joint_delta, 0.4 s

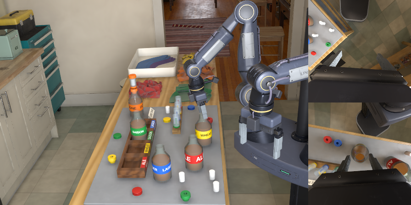R joints 36 -12 -8 132 -22 58 0, 169 -376 1029, -15 9 -98, 51 86 0, 58. L joints -23 18 3 88 -19 83 29, 429 120 1189, 0 0 -100, 0 100 0, 110. Torso joints 585. Base. Camera 1246 708 1829, -54 -72 -43, -77 63 -9

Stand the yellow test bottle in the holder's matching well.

R505528491513492456504500 B500500500
